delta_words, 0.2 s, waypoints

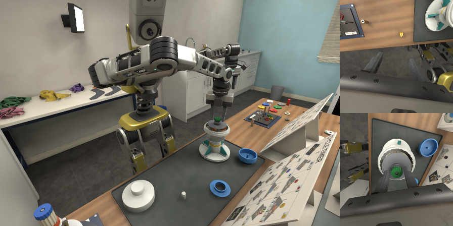R 212 367 677, 0 100 0, 91 0 -42, 38. L 328 302 918, 1 100 0, -93 1 -38, 70. Base. Camera 578, -1 44 90, 100 3 0

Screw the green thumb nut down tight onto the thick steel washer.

R near 1 ccw 45 L right 0 tipaway 0 B499500500
